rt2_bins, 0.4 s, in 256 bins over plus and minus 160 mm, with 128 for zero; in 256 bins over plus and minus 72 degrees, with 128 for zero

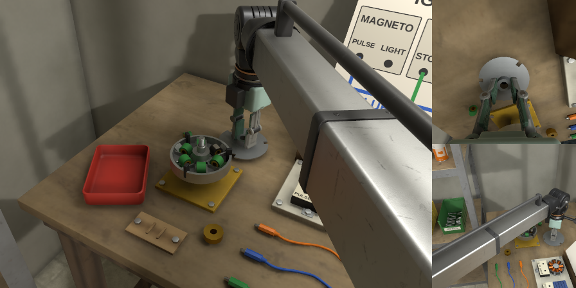R 535 -773 26, 0 0 -100, -90 44 0, 25. Base. Camera 363 -194 481, 29 -72 -62, -91 -41 5

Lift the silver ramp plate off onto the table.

0 128 128 125 128 128 128 139 128 128 128
